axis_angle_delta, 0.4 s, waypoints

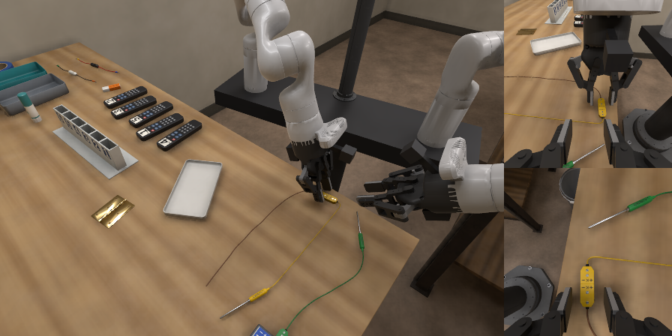R 519 122 29, 2 39 -92, 100 -6 0, 36. L 556 230 107, -5 -80 -59, -100 6 0, 36. Camera 1004 231 552, -61 -38 -70, -52 86 -1

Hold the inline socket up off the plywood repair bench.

right position: 0.0 0.0 0.0; gripper: 0.0
left position: 0.0 0.0 0.0
